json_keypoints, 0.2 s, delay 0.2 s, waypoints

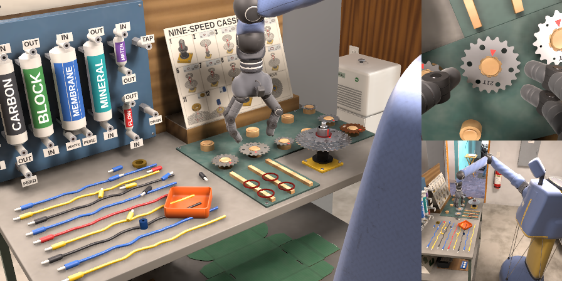R 759 -419 900, -1 0 -100, 58 81 -1, 72, tips 0 -48 177, 15 47 178, -15 47 178. Camera -172 675 1521, 65 -64 -41, -72 -69 -5
{"arm": {"points": [760.6, -418.9, 1020.0, 732.5, -456.2, 900.3, 785.9, -381.3, 899.7], "thumb": [0.0, -47.8, 176.8], "index": [15.2, 46.9, 178.4], "middle": [-15.2, 46.7, 178.3]}}

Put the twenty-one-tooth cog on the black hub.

{"arm": {"points": [759.9, -419.2, 1012.9, 732.3, -456.6, 893.0, 785.9, -381.4, 892.8], "thumb": [0.0, -47.5, 176.5], "index": [15.2, 45.9, 177.9], "middle": [-15.2, 46.0, 177.7]}}
